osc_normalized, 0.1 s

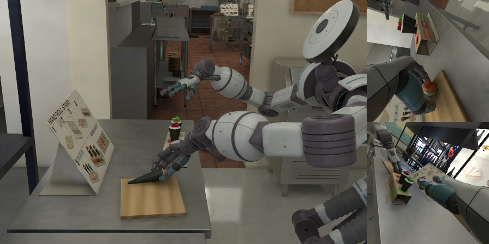R 722 -328 138, 27 32 -91, 58 70 42, 59, tips 89 108 107, 47 180 116, 8 194 121. L 773 205 44, 64 21 -74, -29 96 1, 52, tips 22 -22 153, 30 -94 154, 6 -94 155. Base. Camera 673 1485 660, 2 -95 -31, -100 -3 2

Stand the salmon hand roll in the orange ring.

[0.000, 0.000, 0.000, 0.000, 0.000, 0.000, 0.02, 0.000, 0.000, 0.000, 0.000, 0.000, 0.000, 0.000, 0.000, 0.000, 0.003, 0.002, -0.006, 0.000, 0.000, 0.000, 0.12, 0.000, 0.000, 0.000, 0.000, 0.000, 0.000, 0.000, 0.000, 0.000, 0.000, 0.000, 0.000]
